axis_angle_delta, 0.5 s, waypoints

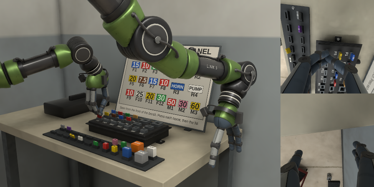R 567 -399 6, 0 0 -100, 100 0 0, 126, tips 0 -75 146, 12 74 147, -12 74 147. L 490 50 74, 2 0 -100, 100 3 2, 0, tips 0 3 144, 12 -4 145, -12 -4 146. Base. Camera -225 -773 376, 73 64 -22, 66 -75 -1

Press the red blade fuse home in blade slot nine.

right position: 0.1 0.0 -0.1; rotation: -0.96 0.27 0.00 0.1
left position: -0.1 0.0 0.3; rotation: -0.04 0.98 0.18 0.6; gripper: 0.0; thumb: 0.0 -2.3 -1.4; index: 0.0 1.8 -0.9; middle: 0.0 1.9 -1.0
base: 0.1 0.0 0.0
